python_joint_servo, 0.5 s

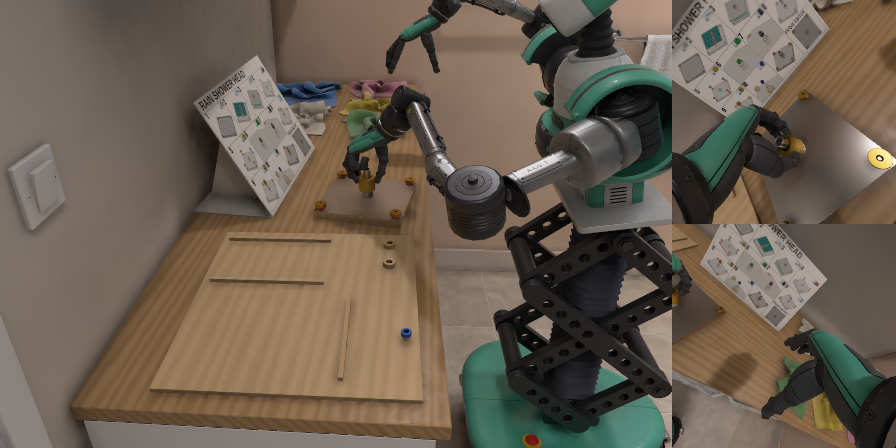R joints 75 99 -35 131 -88 80 -143, 399 -327 239, 0 0 -100, 100 0 0, 96, tips 15 -12 123, 21 106 124, 4 106 125, -13 107 122, -28 104 102. L joints 79 29 -71 110 46 -81 53, 504 -23 68, 0 0 -100, -92 39 0, 29, tips 22 -27 124, 24 -72 125, 5 -71 125, -10 -40 63, -21 -39 57. Torso joints 212. Base. Camera 446 1185 625, 10 -87 -49, -100 -10 -3
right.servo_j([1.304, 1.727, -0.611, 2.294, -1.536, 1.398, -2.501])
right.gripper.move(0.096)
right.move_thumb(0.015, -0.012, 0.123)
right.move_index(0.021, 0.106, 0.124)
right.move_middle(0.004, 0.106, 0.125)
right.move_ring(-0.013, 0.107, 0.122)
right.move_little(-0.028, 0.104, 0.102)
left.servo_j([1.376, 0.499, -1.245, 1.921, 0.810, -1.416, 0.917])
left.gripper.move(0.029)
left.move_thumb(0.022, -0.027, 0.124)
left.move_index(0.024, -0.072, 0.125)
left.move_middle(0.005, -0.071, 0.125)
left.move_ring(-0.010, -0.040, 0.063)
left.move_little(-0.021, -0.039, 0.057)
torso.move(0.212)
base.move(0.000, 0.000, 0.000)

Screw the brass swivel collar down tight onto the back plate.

right.servo_j([1.304, 1.722, -0.609, 2.294, -1.539, 1.402, -2.499])
left.servo_j([1.371, 0.563, -1.211, 1.867, 1.048, -1.221, 0.441])
left.gripper.move(0.015)
left.move_thumb(0.011, -0.038, 0.121)
left.move_index(0.024, -0.065, 0.124)
left.move_middle(0.006, -0.064, 0.123)
left.move_ring(-0.010, -0.041, 0.058)
left.move_little(-0.021, -0.039, 0.054)
